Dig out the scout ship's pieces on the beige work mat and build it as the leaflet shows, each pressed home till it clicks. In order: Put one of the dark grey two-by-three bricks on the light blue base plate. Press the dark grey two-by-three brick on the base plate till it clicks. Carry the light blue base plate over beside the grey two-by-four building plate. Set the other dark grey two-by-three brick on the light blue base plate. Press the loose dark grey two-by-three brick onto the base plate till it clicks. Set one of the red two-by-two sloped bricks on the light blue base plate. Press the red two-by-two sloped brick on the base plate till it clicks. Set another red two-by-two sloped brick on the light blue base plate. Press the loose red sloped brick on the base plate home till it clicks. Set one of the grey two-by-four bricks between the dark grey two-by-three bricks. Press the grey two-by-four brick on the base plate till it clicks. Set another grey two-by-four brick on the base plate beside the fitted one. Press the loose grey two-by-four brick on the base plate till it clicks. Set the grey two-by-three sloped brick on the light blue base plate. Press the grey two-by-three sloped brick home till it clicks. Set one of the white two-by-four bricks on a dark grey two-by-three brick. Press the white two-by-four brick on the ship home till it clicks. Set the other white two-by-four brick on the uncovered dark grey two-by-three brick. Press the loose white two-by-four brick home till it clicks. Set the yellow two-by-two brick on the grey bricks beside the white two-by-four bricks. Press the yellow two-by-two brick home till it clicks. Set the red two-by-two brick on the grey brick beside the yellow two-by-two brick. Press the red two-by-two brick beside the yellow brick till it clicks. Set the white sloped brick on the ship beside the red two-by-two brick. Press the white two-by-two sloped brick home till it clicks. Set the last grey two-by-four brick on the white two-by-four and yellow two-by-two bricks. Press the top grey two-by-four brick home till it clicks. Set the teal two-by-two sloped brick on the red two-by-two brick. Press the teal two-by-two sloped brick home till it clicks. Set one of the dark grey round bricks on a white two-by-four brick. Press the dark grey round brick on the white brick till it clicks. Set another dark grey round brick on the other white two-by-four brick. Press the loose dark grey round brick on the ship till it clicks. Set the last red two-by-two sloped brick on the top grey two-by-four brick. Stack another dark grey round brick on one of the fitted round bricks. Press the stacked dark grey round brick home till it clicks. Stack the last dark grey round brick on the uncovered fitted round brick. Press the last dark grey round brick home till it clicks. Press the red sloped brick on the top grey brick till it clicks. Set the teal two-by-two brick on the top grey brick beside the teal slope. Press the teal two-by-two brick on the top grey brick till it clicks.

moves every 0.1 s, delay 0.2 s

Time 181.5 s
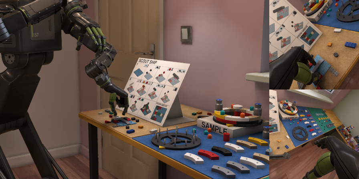C510 R459516581500600500588500453096t515488623i521606624m504606625r487607622l472604602e381499550 L485591619500600500401500488011t515472624i515435625m506457574r490460566l479461559e465528692

L512495494499517500500e508492508
L512496494499517500500e508492507
L512495493500518500500
L512496493500518500500
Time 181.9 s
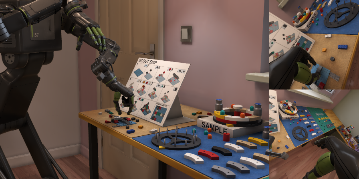C510 R459516581500600500588500453096t515488623i521606624m504606625r487607622l472604602e381498550 L490589616500600500401500514012t515472624i515435625m506457574r490460566l478461559e469524696

L512495493499517500500
L513496494499517500500
L512496494500517500500
L511496493500518500500
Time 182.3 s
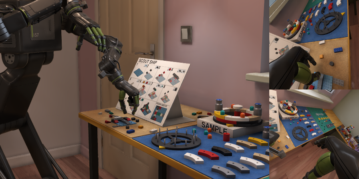C510 R459516581500600500588500453096t515488623i521606624m504606625r487607622l472604602e381498550 L496588612500600500408500540012t515472624i515435625m506457574r490460566l478461559e472521698

L512496493500518500500
L511496495500515500500e504491500
L508496496499512500500e504492499
L505497498499508500500
